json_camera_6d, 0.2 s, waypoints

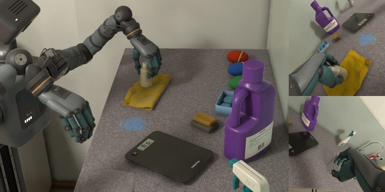R -159 89 1174, 14 88 46, 92 5 -38, 20, tips 15 29 124, 21 64 125, 4 65 125, -13 65 121, -28 67 110. L 4 -83 1727, 5 86 50, -75 -30 59, 33, tips 16 -21 124, 21 -68 125, 4 -69 126, -13 -62 122, -28 -64 109. Camera 879, -5 -86 -50
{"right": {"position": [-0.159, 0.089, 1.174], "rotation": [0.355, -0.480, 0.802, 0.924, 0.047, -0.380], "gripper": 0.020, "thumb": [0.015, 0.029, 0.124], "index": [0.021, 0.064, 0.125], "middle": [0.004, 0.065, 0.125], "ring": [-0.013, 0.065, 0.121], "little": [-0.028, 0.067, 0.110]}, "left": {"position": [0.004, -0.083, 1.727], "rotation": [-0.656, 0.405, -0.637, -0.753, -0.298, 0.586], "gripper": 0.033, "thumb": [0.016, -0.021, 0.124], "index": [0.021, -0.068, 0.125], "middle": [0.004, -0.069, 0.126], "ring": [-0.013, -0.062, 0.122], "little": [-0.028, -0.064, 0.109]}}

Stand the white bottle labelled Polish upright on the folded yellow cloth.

{"right": {"position": [-0.159, 0.089, 1.174], "rotation": [0.355, -0.480, 0.802, 0.924, 0.047, -0.380], "gripper": 0.021, "thumb": [0.015, 0.029, 0.124], "index": [0.021, 0.065, 0.125], "middle": [0.004, 0.065, 0.125], "ring": [-0.013, 0.065, 0.121], "little": [-0.028, 0.067, 0.110]}, "left": {"position": [0.004, -0.072, 1.733], "rotation": [-0.657, 0.405, -0.636, -0.752, -0.298, 0.587], "gripper": 0.018, "thumb": [0.016, -0.035, 0.121], "index": [0.021, -0.060, 0.123], "middle": [0.004, -0.063, 0.124], "ring": [-0.013, -0.062, 0.122], "little": [-0.028, -0.065, 0.109]}}
